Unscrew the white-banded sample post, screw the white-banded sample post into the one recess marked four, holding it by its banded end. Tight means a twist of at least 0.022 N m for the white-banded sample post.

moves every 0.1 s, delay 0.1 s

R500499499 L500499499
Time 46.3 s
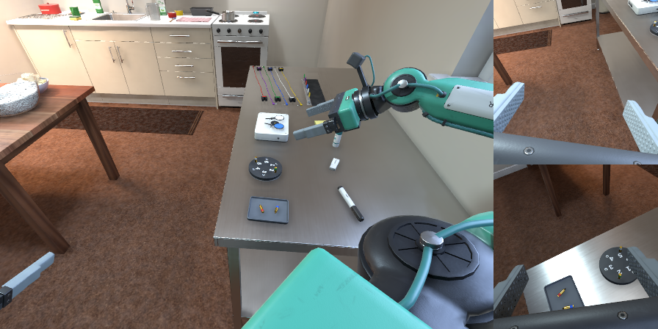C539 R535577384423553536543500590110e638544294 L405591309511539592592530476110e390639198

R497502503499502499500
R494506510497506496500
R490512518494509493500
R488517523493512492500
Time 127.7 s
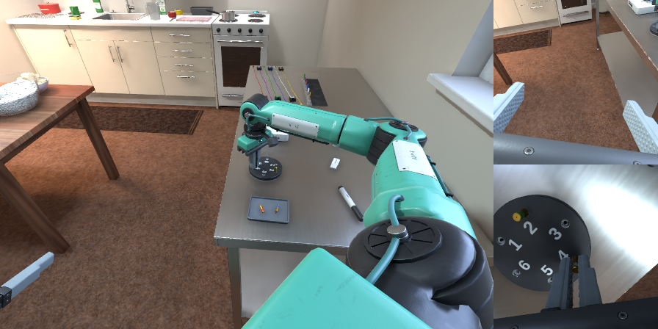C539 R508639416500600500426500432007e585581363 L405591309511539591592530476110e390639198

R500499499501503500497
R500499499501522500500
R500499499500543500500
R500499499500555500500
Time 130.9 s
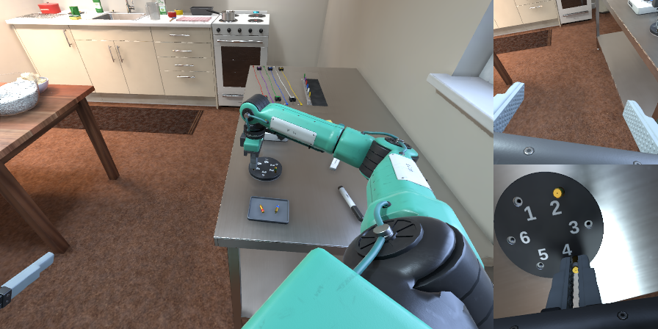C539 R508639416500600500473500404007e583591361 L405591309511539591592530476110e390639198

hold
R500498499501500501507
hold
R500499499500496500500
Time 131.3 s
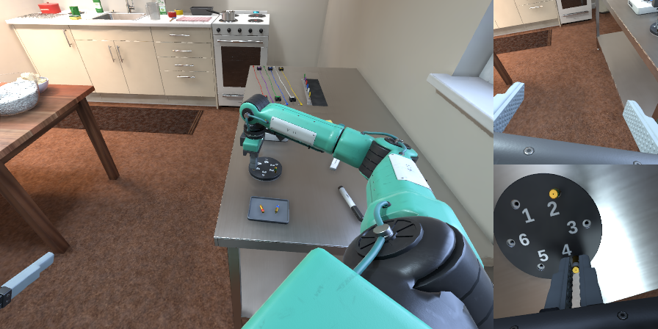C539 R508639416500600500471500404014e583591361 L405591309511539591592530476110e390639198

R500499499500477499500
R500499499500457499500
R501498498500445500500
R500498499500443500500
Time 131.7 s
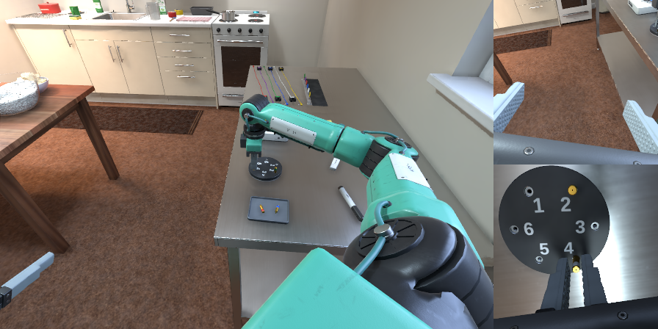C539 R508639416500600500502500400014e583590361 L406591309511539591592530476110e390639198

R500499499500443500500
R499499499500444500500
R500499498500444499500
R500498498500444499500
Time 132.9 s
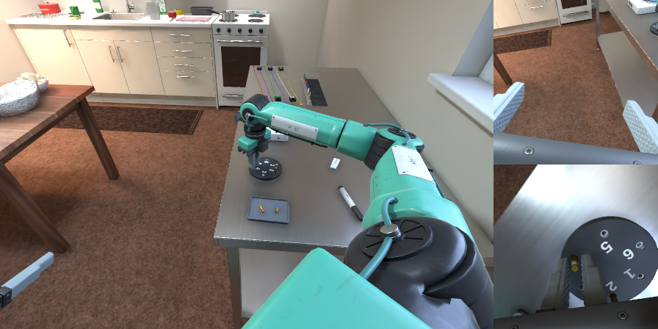C539 R508639416500600500561500579014e584585362 L405591309511539591592530476110e390639198

R500499499499444500500
R500499499500443500500
R500498499500443500500
R500498499500444500500
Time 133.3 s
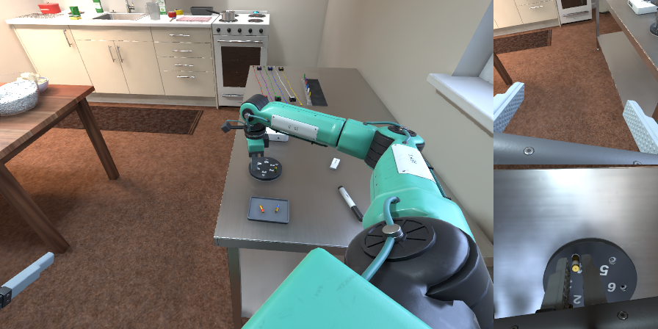C539 R508639416500600500484500599014e584584363 L405591309511539591592530476110e390639198

R500498499500443499500
R500499499500444499500
R500499498500444500500
R500499498500444500500
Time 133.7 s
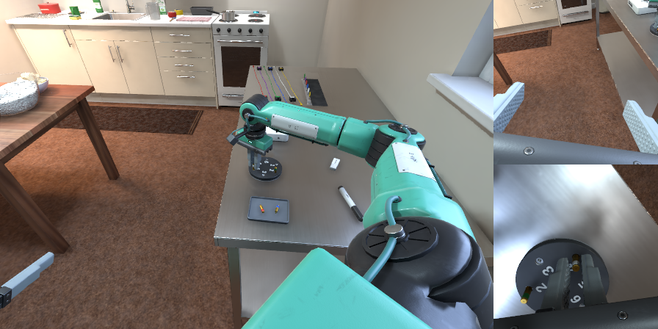C539 R507639416500600500417500555014e584583363 L405591309511539591592530476110e390639198

R500498499500443499500
R500498499500444499500
R500499499499443499500
R501499499499447500500
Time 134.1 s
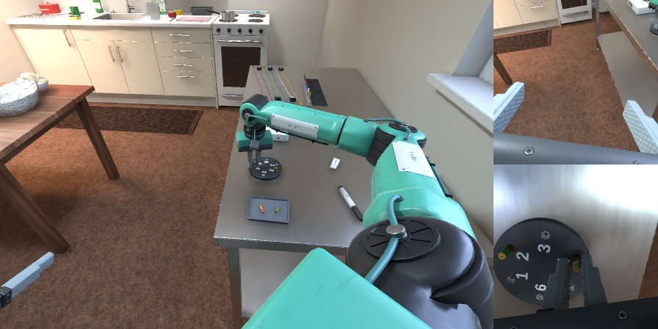C539 R507639416500600500403500477014e585582363 L406591309511539591592530476110e390639198

R500498499500466500500
hold
hold
R500499498500500500500
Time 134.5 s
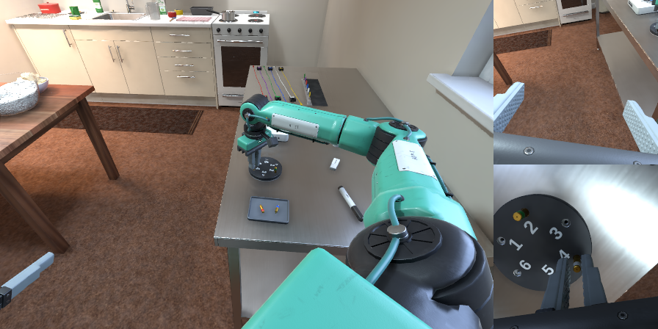C539 R508639416500600500426500433014e585581363 L405591309511539591592530476110e390639198

hold
R500499499500500500493
hold
hold
hold
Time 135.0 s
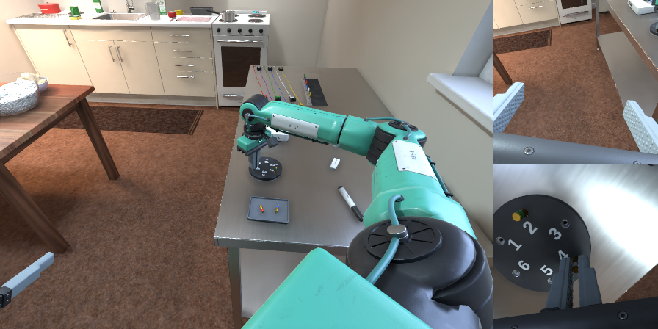C539 R507639416500600500426500432007e585582363 L406591309511539591592530476110e390639198

R500498499500504500497
R500498499501523500500
R500498499501543500500
R500498499501554501500
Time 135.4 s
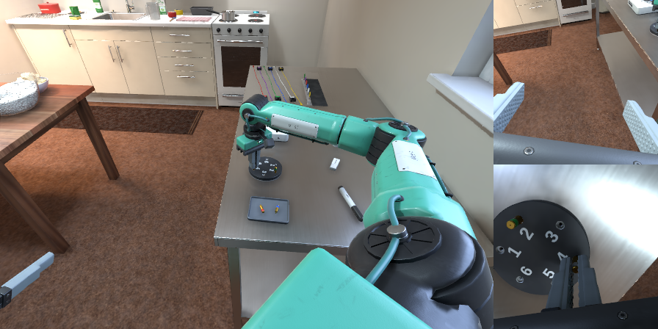C539 R507639416500600500413500450007e585582363 L405591309511539591592530476110e390639198

R500498499500556501500
R501498499500557500500
R501498499501557500500
R501498499501556500500
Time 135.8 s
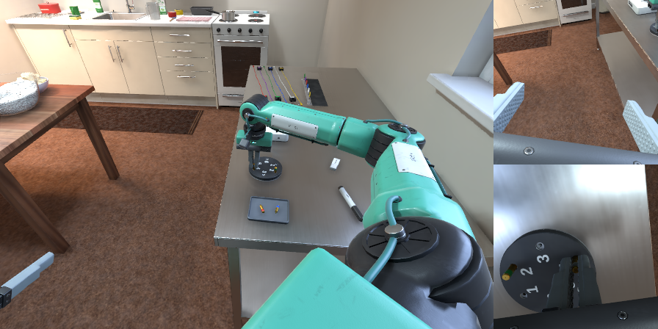C539 R507639416500600500404500529007e584583363 L406591309511539591592530476110e390639198

R501498499501556500500
R500498499500557500500
R500498498501557500500
R500498498501556500500e498500501
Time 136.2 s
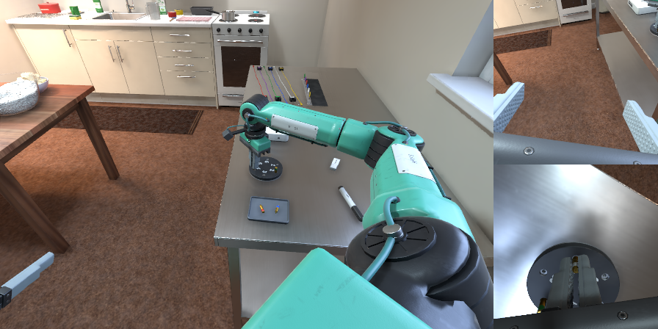C539 R508639416500600500456500590007e584584363 L406591309511539591592530476110e390639198

R500498498501556500500
R500498499500557501500
R500498499501557501500
R500498498501556500500
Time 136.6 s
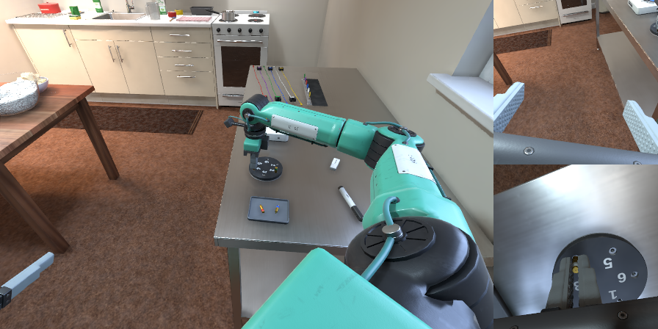C539 R508639416500600500536500593007e584584363 L406591309511539591592530476110e390639197

R500498498500556500500
R500498498500556500500
R500498499501557500500
R500498499501557500500
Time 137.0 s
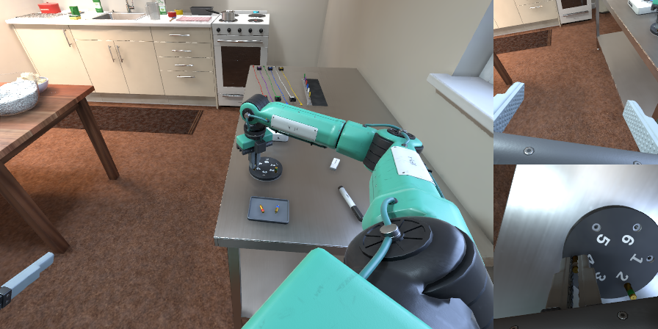C539 R508639416500600500592500538007e584586362 L405591309511539591592530476110e390639197

R499498499501557501500
R499498499501556501500
R499498498501556500500
R499498498500557500500
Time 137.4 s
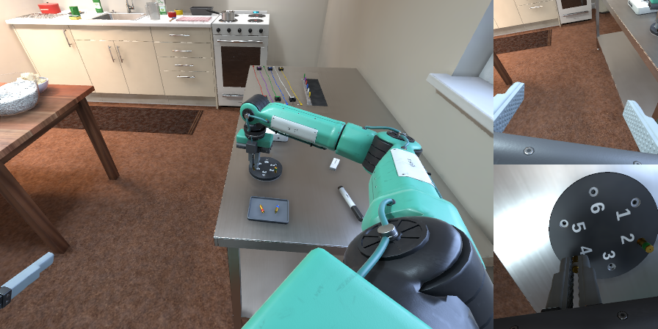C539 R508639416500600500591500458007e584587362 L405591309511539591592530476110e390639198

R499498499500557501500
R500498499501557501500
R500498499501557500500
R500498499500556500500
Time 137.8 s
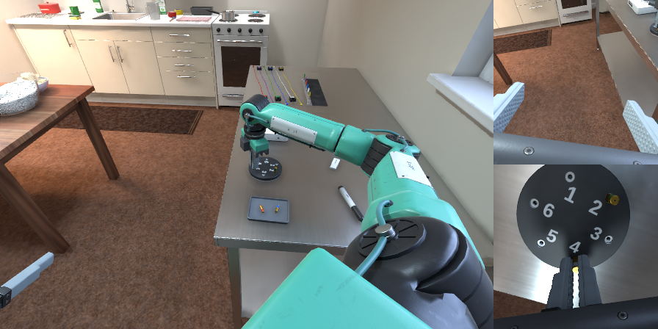C539 R508639416500600500531500405007e583589362 L405591309511539591592530476110e390639197

R499498499500552501500
R500498499501533501500
R500498499501513500500
hold
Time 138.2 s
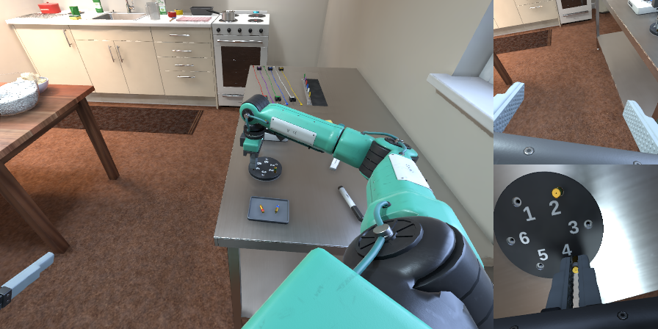C539 R507639416500600500472500404007e583591361 L406591309511539591592530476110e390639198

R500498499500500500500
R500498499500500500507
hold
hold
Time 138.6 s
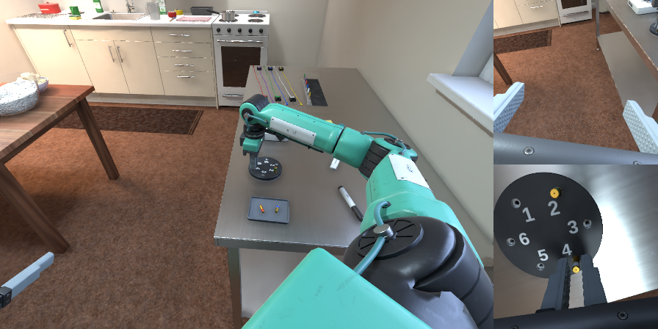C539 R507639416500600500471500404014e583591361 L406591309511539591592530476110e390639198

R500499498
R500499498500496500500
R500499498500477500500
R500498499500457500500
R500498499500446500500
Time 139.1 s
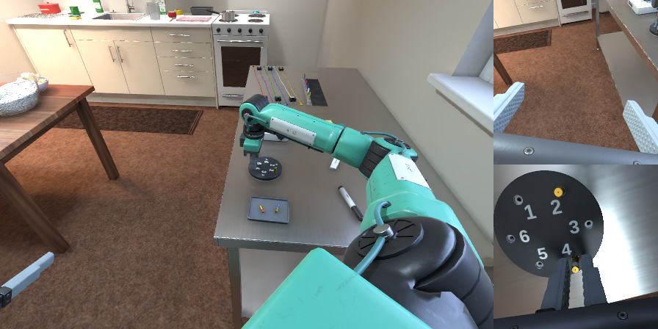C539 R507639416500600500484500401014e583591361 L406591309511539591592530476110e390639198

R501498499500444500500
R500499498500444500500
R500499499500443500500
R500499499500443499500
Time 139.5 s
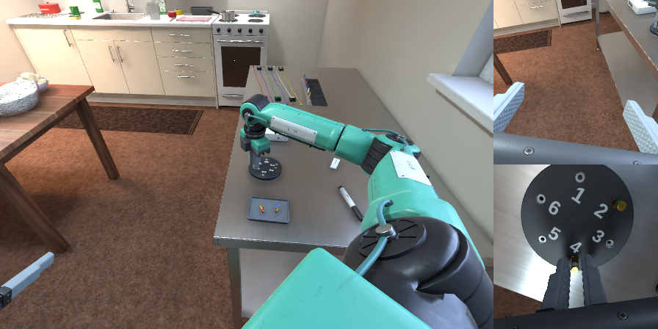C539 R508639416500600500559500420014e584589362 L406591309511539591592530476110e390639198

R500498499500444499500
R500498498500444500500
R500498499500443500500
R500498499500443500500
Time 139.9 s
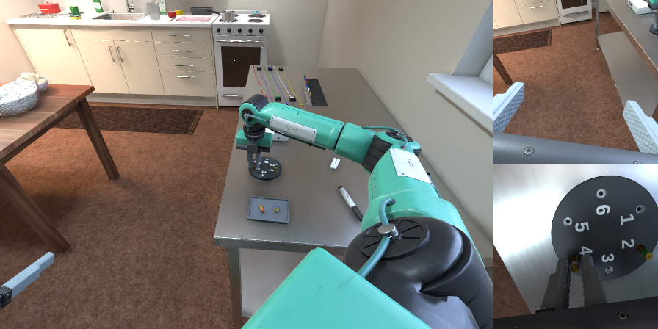C539 R507639416500600500599500489014e584587362 L406591309511539591592530476110e390639198

R500499499500444500500
R500499499500444500500
R500499498500443500500
R500498498500443500500
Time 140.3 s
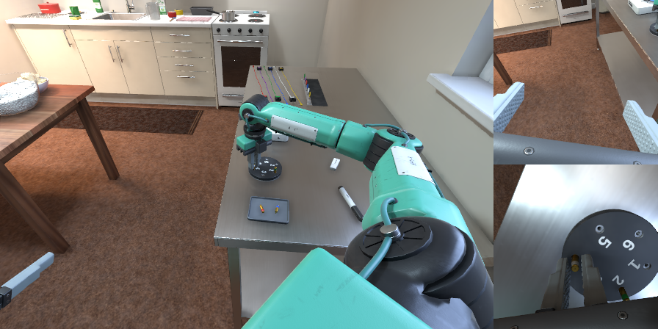C539 R507639416500600500576500565014e584586362 L406591309511539591592530476110e390639198

R500498499500444500500
R500499499500444499500
R500499499500444499500
R500498499500443500500
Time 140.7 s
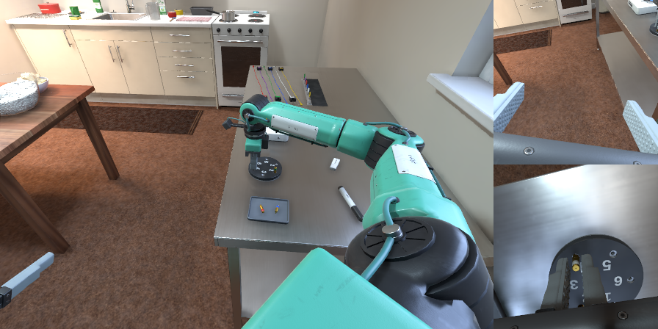C539 R507639416500600500504500600014e584584363 L405591309511539591592530476110e390639198

R500498498499443500500
R500499498500444500500
R500499499500444500500
R501499499500443499500
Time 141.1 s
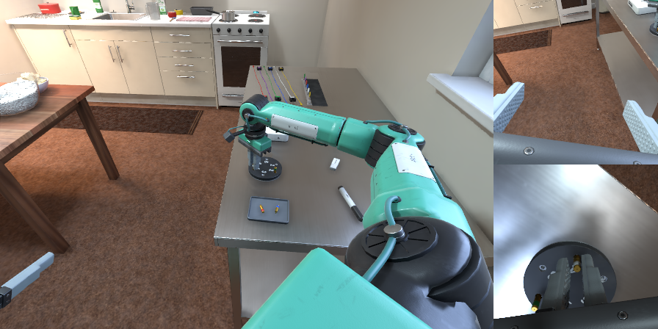C539 R507639416500600500430500571014e584583363 L405591309511539591592530476110e390639198

R501499499500443499500
R500498499500443500500
R500498499500443500500
R500498499500444499500
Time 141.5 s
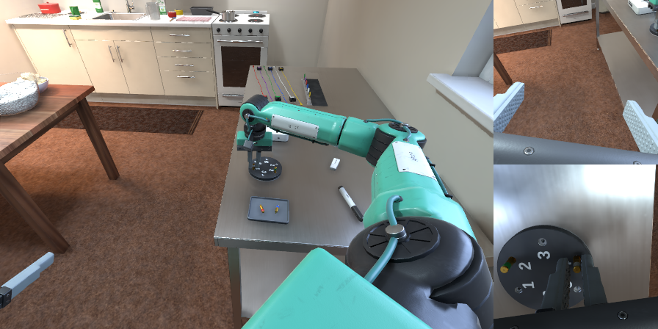C539 R507639416500600500400500496014e585582363 L406591309511539591592530476110e390639198

R500499498500448499500
R500499498500466500500
hold
R500498499500498500500
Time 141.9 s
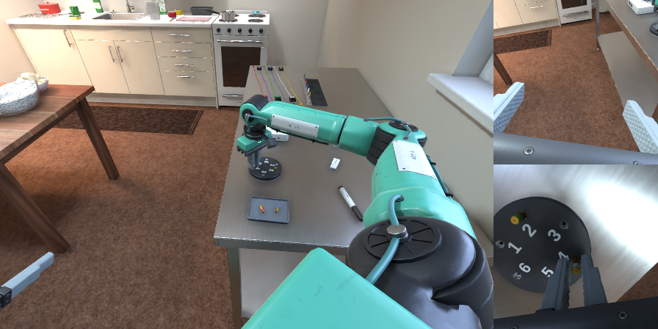C539 R508639416500600500425500433014e585581363 L406591309511539591592530476110e390639198

hold
hold
R500499499500500500493
hold
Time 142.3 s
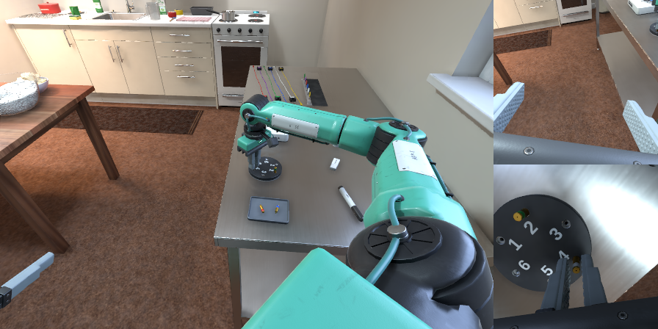C539 R507639416500600500427500432014e585581363 L406591309511539591592530476110e390639198

hold
hold
R500499499500504500500
R500499499500523500497
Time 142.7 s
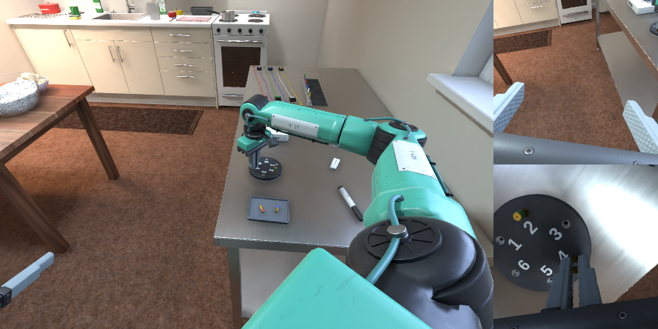C539 R507639416500600500427500432007e585581363 L406591309511539591592530476110e390639198

R500499499501544500500
R500499499501555500500
R501499499500556500500
R501499499500556500500
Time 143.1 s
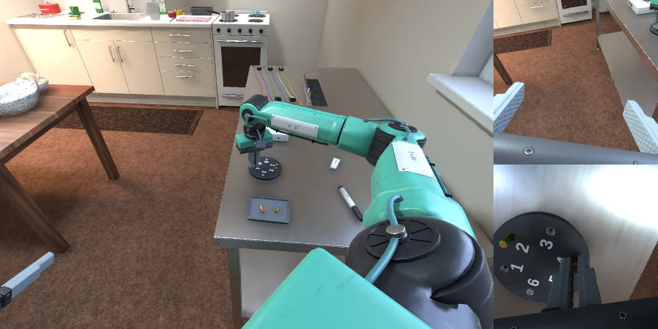C539 R507639416500600500402500478007e584582363 L406591309511539591592530476110e390639198

R501498499501556500500
R501498499501556500500
R501499499501557500500
R501498499501556500500
